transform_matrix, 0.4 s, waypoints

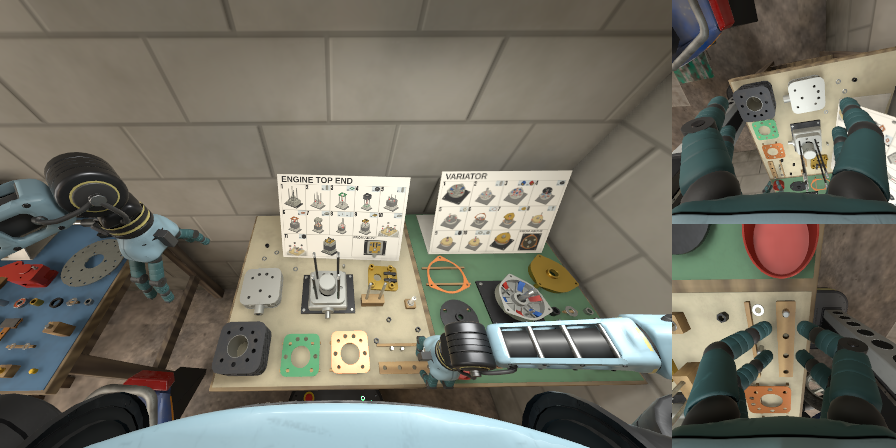R 202 -233 870, 0 -1 -100, -100 -1 0, 25, tips 19 -20 131, 19 21 131, -19 21 131, -19 -21 131. L 351 327 1106, 0 0 -100, 98 -18 0, 112, tips 19 66 131, 19 -66 131, -19 -66 131, -19 66 131. Base. Head 0 52. Camera 127 0 1527, 62 0 -78, 0 -100 0
right matrix: 0.011 -1.000 -0.001 0.202 -1.000 -0.011 -0.012 -0.233 0.012 0.001 -1.000 0.870; gripper: 0.025; thumb: 0.019 -0.020 0.131; index: 0.019 0.021 0.131; middle: -0.019 0.021 0.131; ring: -0.019 -0.021 0.131
left matrix: 0.178 0.984 0.000 0.351 0.984 -0.178 0.002 0.327 0.002 -0.001 -1.000 1.106; gripper: 0.112; thumb: 0.019 0.066 0.131; index: 0.019 -0.066 0.131; middle: -0.019 -0.066 0.131; ring: -0.019 0.066 0.131
base: 0.000 0.000 0.000
head: -0.001 0.901

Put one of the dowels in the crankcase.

right matrix: 0.010 -1.000 -0.001 0.198 -1.000 -0.010 -0.010 -0.232 0.010 0.001 -1.000 0.854; gripper: 0.005; thumb: 0.019 -0.014 0.129; index: 0.019 0.012 0.129; middle: -0.019 0.012 0.129; ring: -0.019 -0.012 0.129
left matrix: 0.178 0.984 -0.001 0.351 0.984 -0.178 0.003 0.327 0.002 -0.001 -1.000 1.106
